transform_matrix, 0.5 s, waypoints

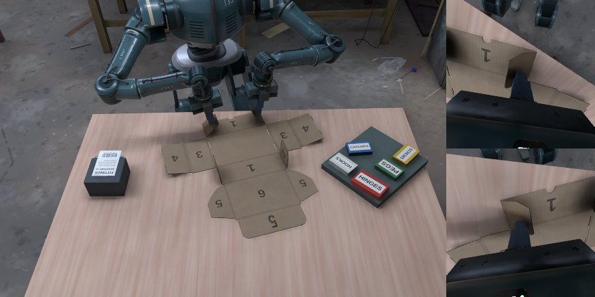R 344 -86 833, 0 12 -99, 0 99 12, 0. L 344 97 832, 0 -12 -99, 0 99 -12, 0. Base. Camera 1498 -275 1896, -68 13 -72, 25 96 -6
right matrix: -1.000 0.002 -0.001 0.344 0.002 0.993 0.120 -0.086 0.001 0.120 -0.993 0.833; gripper: 0.000
left matrix: -1.000 0.002 0.003 0.344 0.002 0.992 -0.123 0.097 -0.003 -0.123 -0.992 0.832; gripper: 0.000
base: 0.000 0.000 0.000

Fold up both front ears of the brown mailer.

right matrix: -1.000 0.002 -0.001 0.344 0.002 0.989 0.146 -0.068 0.001 0.146 -0.989 0.805
left matrix: -1.000 0.002 0.003 0.344 0.002 0.990 -0.140 0.080 -0.003 -0.140 -0.990 0.805
